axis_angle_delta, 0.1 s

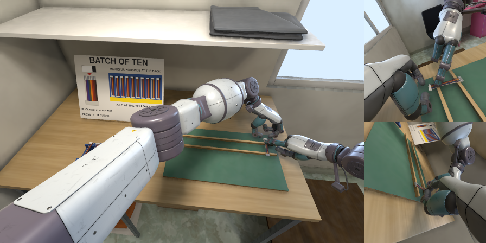R 625 -436 18, 44 -7 -89, 61 75 24, 0, tips 45 96 117, 38 138 149, 8 50 80. L 706 -373 13, -24 -4 -97, 6 100 -5, 10, tips 24 -37 134, 26 -79 136, 9 -54 93. Base. Head 0 46. Camera 200 1 631, 70 0 -71, 0 -100 0

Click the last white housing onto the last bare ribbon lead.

right position: 0.0 -0.3 -1.4; rotation: -0.78 0.63 0.03 3.9; thumb: 0.0 0.0 0.1; index: 0.7 -1.2 0.4; middle: 0.0 0.0 0.0
left position: -0.2 -0.1 -0.3; rotation: 0.19 0.67 -0.72 5.6; gripper: 0.9; thumb: 0.0 -0.1 0.0; index: 0.0 0.0 0.0; middle: 0.0 0.0 0.0
base: 0.0 0.0 0.0
